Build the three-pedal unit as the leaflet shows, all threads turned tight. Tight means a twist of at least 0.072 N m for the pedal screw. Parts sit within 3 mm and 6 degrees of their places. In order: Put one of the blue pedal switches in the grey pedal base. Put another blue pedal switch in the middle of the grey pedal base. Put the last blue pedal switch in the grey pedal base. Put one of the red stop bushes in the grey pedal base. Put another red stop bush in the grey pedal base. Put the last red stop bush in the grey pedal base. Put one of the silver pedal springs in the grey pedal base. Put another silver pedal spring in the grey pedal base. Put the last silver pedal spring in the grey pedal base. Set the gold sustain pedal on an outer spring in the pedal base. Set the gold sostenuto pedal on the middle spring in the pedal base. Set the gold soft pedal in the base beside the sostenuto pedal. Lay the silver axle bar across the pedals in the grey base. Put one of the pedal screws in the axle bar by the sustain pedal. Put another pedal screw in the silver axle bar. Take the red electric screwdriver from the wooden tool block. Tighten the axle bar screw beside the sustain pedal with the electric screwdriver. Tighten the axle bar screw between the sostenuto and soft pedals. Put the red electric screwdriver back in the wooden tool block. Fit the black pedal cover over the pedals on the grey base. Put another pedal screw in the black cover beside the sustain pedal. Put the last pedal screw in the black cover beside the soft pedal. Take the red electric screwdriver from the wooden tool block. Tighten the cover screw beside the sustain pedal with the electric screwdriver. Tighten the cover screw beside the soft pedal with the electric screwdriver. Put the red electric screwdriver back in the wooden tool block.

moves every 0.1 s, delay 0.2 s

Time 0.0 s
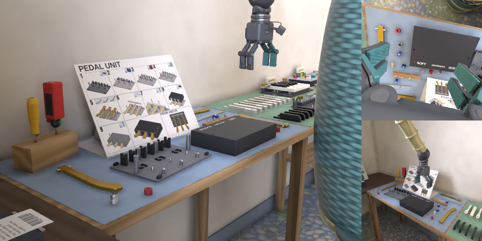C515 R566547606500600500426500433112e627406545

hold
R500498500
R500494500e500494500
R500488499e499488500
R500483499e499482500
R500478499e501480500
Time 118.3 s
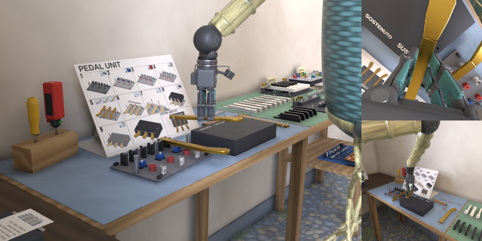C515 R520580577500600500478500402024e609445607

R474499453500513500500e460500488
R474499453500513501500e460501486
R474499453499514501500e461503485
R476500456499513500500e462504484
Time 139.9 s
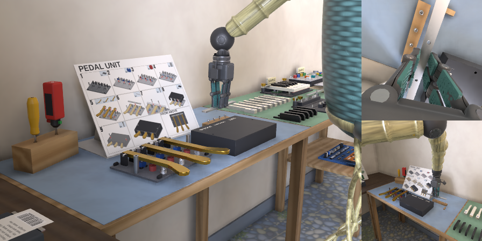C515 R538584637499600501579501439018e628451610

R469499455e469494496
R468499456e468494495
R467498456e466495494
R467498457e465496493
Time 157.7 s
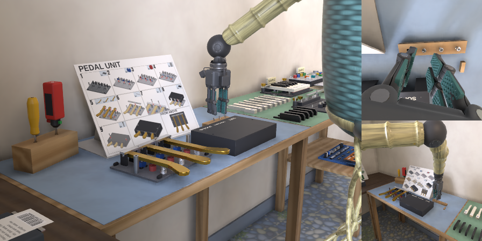C515 R535590641500600500587500549031e627460611

R500510499500500500495
R499514499
R500514499500500500493
R500511500
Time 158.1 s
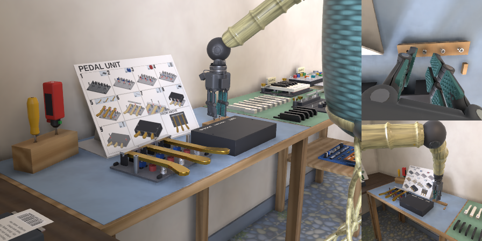C515 R535594640500600500587500549025e626461611

R500506500
hold
hold
R500500499501500500478
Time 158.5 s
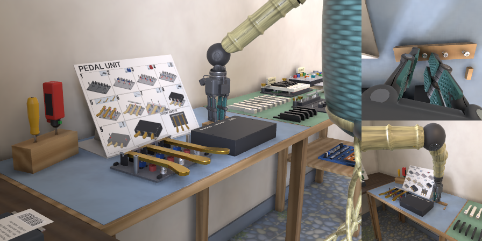C515 R535598641500600500587500549022e624464611

hold
hold
hold
R499498499
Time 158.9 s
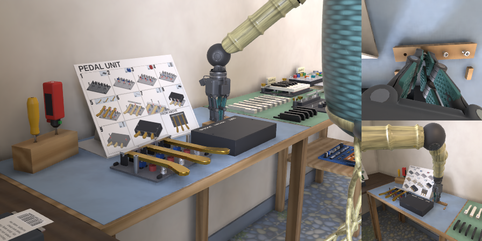C515 R535598640500600500587500549008e624464611

R499493499e505499500
R499486499
R497475494500501500500
R492468487
R484475473500503499500e495486499
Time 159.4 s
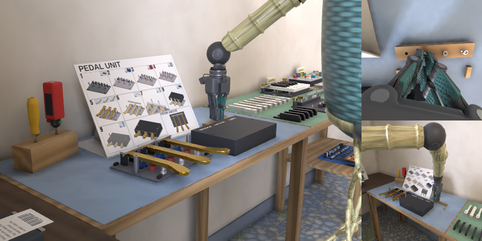C515 R535596640500600500587500549008e625463611

R477486460499504499500
R473494455499504500500
R473496455500504500500e475491496
R474495454500505500500e475493496
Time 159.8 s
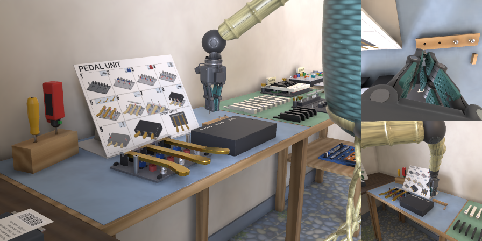C515 R529585629500600500589500545008e623456611

R474494454500505500500e475494496
R473494455499504500500e472494495
R473496455499504500500e469493493
R473495455500504500500e469493492
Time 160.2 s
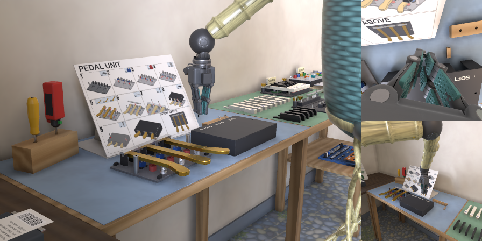C515 R517583610500600501592500539008e612452609

R474495454500504500500e468494491
R474495454499505500500e467495490
R473494455499505500500e467496489
R473495455500504500500e467497488
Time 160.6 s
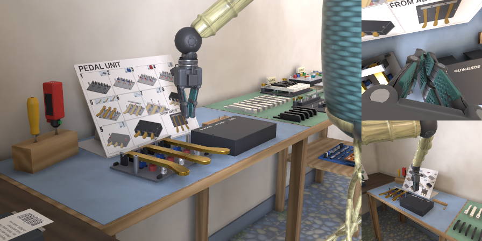C515 R505582590500600501594500533008e598449606

R474496455500504500500e465497486
R474495455500504500500e465498485
R473494455500504501500e466497484
R473495454499504501500e467497483
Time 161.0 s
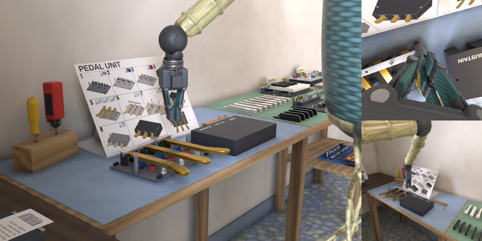C515 R494580571500600500596500526008e583447600

R474495455499504500500e466498481
R474495456500504500500e467498480
R476496459500504500500e467500479
R482503468500504500500e475504484
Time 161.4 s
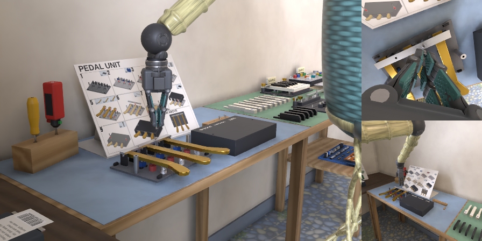C515 R482577551500600500598500520008e568446592

R487509479e482508489
R493513490e489510494
R498512496e495508498
R500508499
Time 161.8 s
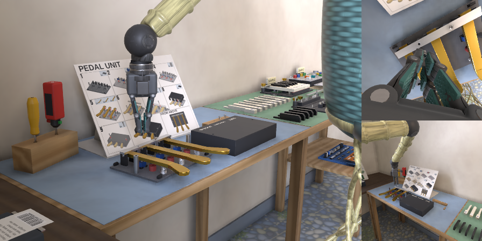C515 R473578537500600500599500515008e556448585

hold
hold
hold
R498501501
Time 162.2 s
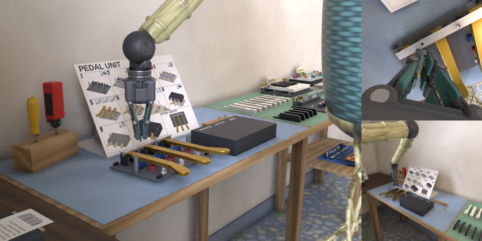C515 R473582536500600500599500515008e554450584

R496503503
R495504503
R496505503
R497505502
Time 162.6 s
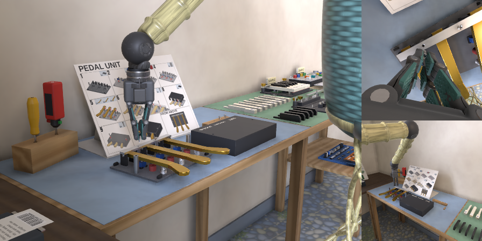C515 R472583537500600500599500515008e554451584

R499504501
hold
hold
hold
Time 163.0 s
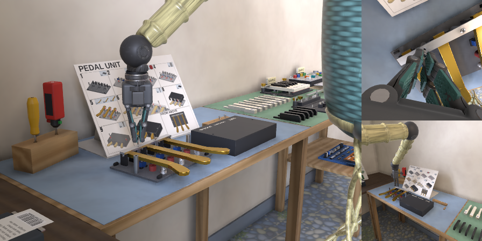C515 R471585538500600500599500515008e553453584

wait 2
R499500500
R499501501
R499502501
R500502500
R500502500
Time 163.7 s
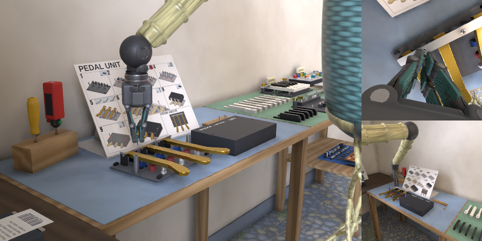C515 R470585538500600500599500515008e553453584

R500502500
R500502500
R500502499
R500502499
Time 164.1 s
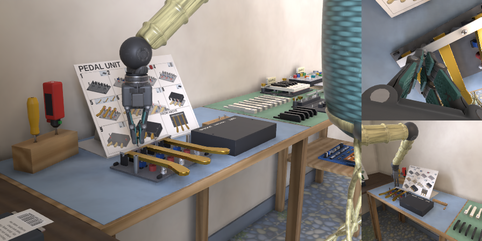C515 R470586538500600500599500515008e553453583

R500503499
R500503500
R500503500
R500503500
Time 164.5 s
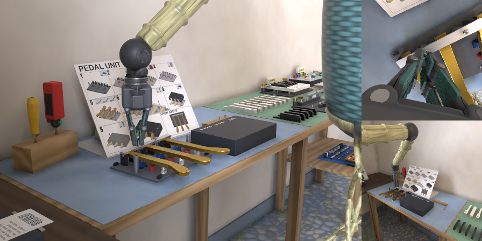C515 R470587538500600500599500515008e552454583

R500503499
R500503499
R500504500e500506501
R500504500
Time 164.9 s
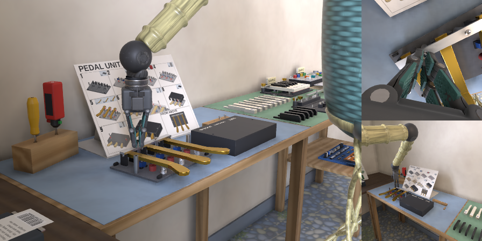C515 R470588538500600500599500515008e552455583

R500503500
hold
hold
hold
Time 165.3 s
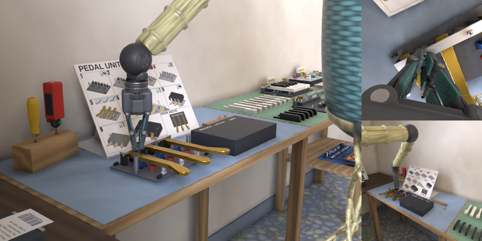C515 R470590538500600500599500515008e552457583

R500500500500501500511
hold
R500500500500500500500
hold
R500496499
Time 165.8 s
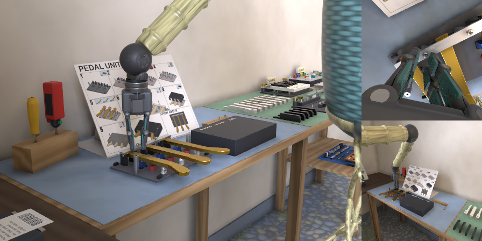C515 R470590538500600500599500514019e552457583

R500491499
R500480500
R501468500e510479504
R500457499e512475504
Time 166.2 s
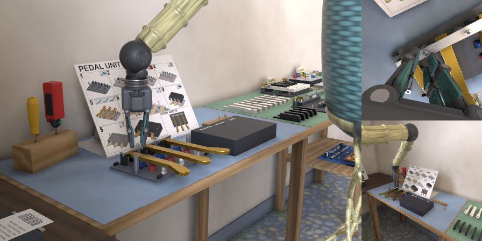C515 R470587538500600500599500515019e552455583

R500452500e514472504
R499449500500501500503e514470503
R498449500500503500500e513470501
R497449500500506499508e512471499
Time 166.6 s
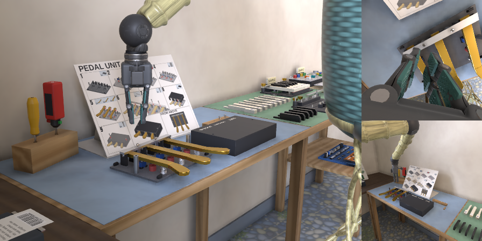C515 R470569538499600500599501514019e557444585

R495449501500508499500e511472498
R487454503500511499508e505477495
R474462507500513500500
R462475510500512500507
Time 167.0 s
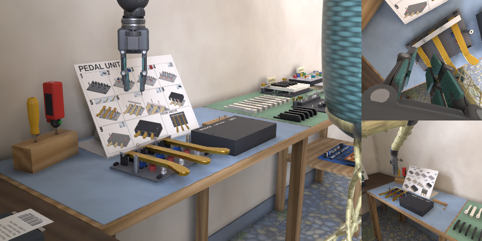C515 R468546539499600500600501505033e563431585

R454489512500511499500e476507485
R451498513500511499506e471516484
R450500513500511500500e470518482
R450500513500511501506e469518479
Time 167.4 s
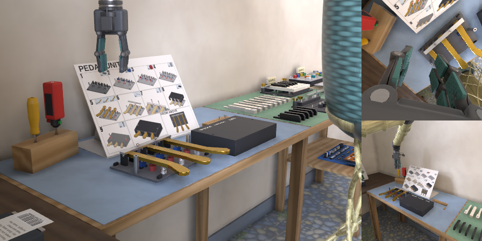C515 R454537542500600500599500488045e556429579

R451501513501510501500e468520477
R450501513501510501507e468522475
R450501514501511501500e467524472
R453504513501510501504
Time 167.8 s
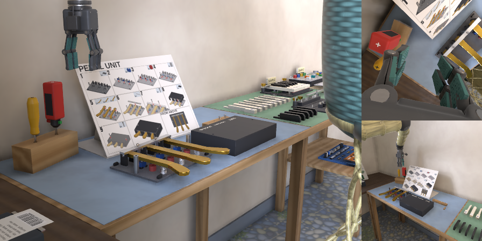C515 R430537549501600500596499470061e543437570

R459509511501509501500
R472513507501506501500
R487514503501503501500
R497511502
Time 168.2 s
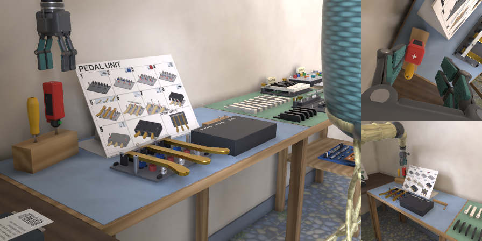C515 R413538554501600499591499458070e528449557

R501505502
hold
hold
hold
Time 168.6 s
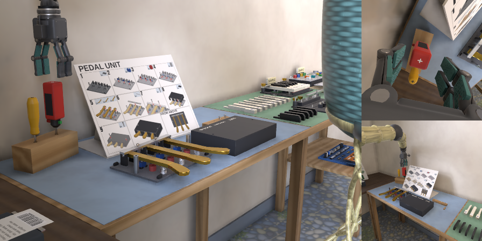C515 R409542555500600500590500456070e525454554

R499504499500500500497
R497510498500500500494
R497518498
R498523499500500500497
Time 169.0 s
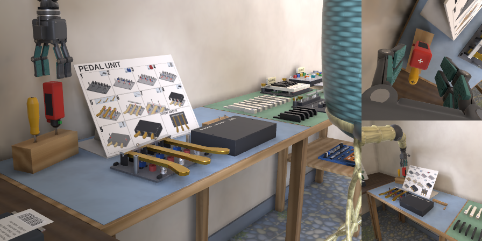C515 R409544555500600500590500456064e525454554

R499525499e497519499
R500526499500500500497
R500527500
R500525500
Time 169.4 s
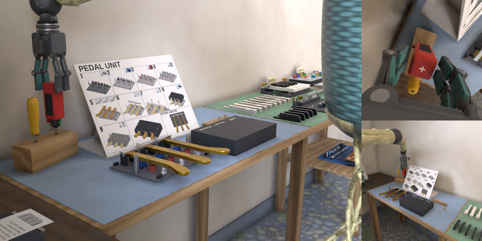C515 R408554554500600500590500456058e523460552

R500520499
R500513500
R501506500
hold
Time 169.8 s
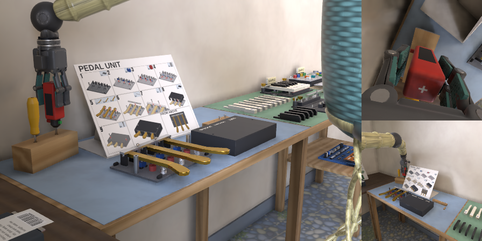C515 R408563554500600500590500456058e522467551

hold
hold
R500500500500500500460
R500500500500500500460
R500499500500500500460
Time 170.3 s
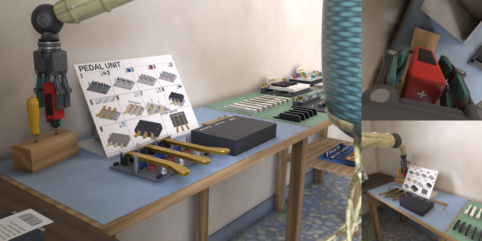C515 R408565554500600500590500456058e522468551

R500499500500500500460
R500499500500500500490
R500499499500500501490
R500496499500500501490
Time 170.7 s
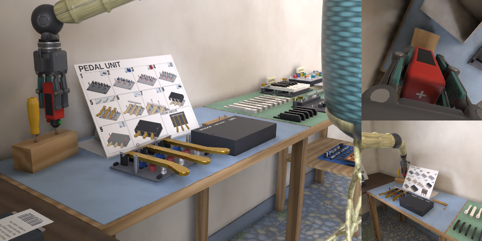C515 R408565554500600500590500456042e522468551

R500490500500500500500
R499478500
R500465500e504480505
R502454499e509473509
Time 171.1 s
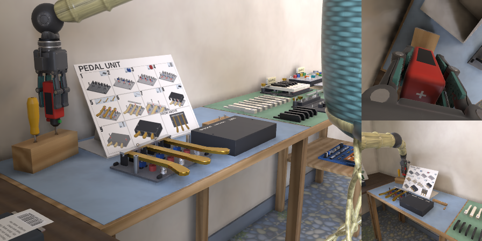C515 R408563554500600500590500456042e522467551

R506449498
R518459495
R534477490
R547493487e533467533
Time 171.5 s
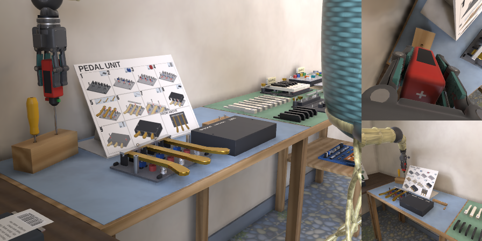C515 R409546554500600500590500456042e525455554

R552499487e534472532
R553501489e533475528
R552502492e533477525
R552502496e534479524
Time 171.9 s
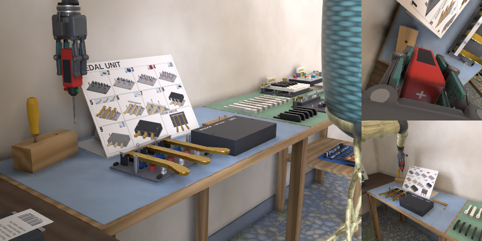C515 R424540550499600501590501456042e538440567

R553501503e535481523
R553502508e537484523
R552502513e538487523
R550502517500500499500e539490523
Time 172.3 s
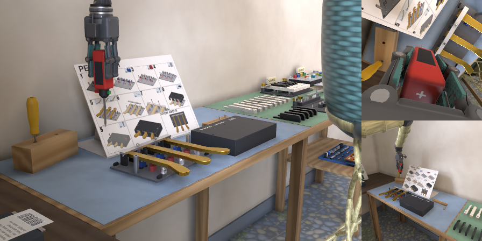C515 R446541547499600500590501456042e553430577

R549502518e539491521
R543503517e535494518
R533507513
R521510509
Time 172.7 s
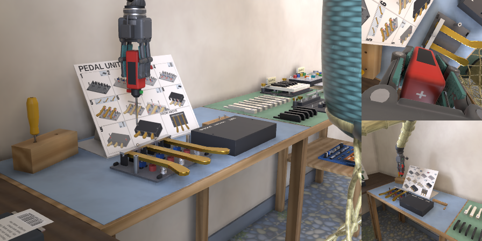C515 R471542554499600500590501456042e571425587

R509512504
R503510501
hold
hold
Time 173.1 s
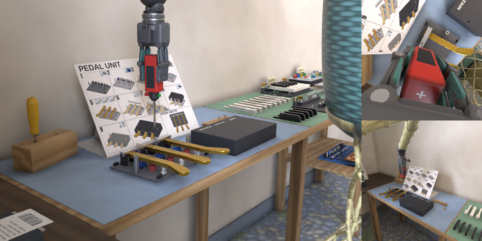C515 R481547559500600500590500456042e578425591

hold
R500500499
R499502499
R500503500
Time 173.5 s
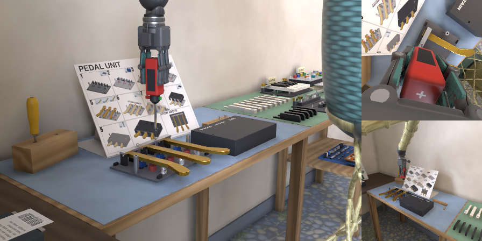C515 R482548559500600500590500456042e577426591

R500503500
R500504500
R500504499
R500504499
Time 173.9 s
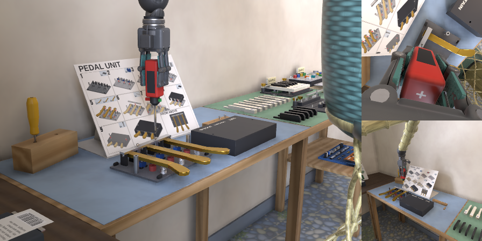C515 R481550559500600500590500456042e577426591

R500504500
R500504500
R500504500e500505502
R500504500
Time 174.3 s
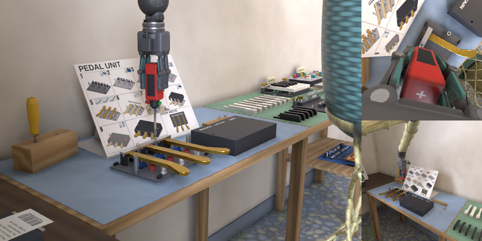C515 R481552559500600500590500456042e576427591

R500499500
hold
hold
hold
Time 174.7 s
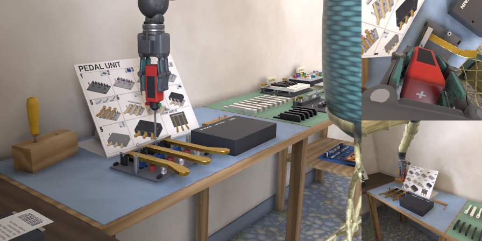C515 R481553559500600500590500456042e576429591

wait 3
R500501499
R500502499
R500504500
hold
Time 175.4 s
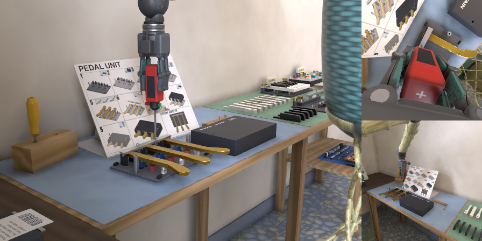C515 R481553559500600500590500456042e576429591

R500505500
hold
hold
hold
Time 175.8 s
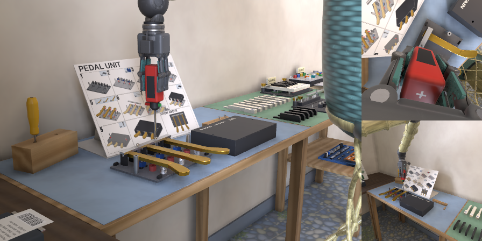C515 R481553559500600500590500456042e575429591

R500505500
hold
hold
R500505500
